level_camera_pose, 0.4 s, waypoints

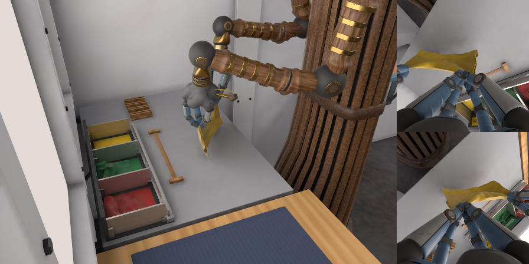R 56 632 1234, -12 92 -38, -87 -28 -41, 0, tips 0 -7 182, 11 2 184, -1 7 181, -15 3 181. L -2 630 1047, -2 97 23, 44 21 -87, 0, tips 0 8 181, 10 0 184, -2 -7 181, -15 -3 181. Base. Camera 794, -1 54 84, 100 2 0
R514658558488592462413472459000t500500500i500500500m500500500r500500500 L499658512498597523544521413000t500500500i500500500m500500500r500500500 B500500500

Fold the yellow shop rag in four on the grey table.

R519659552486593465404479483000t500518490i472498484m501479487r523497486 L494659513496599511519511403000t500482489i472500484m502522486r523503486
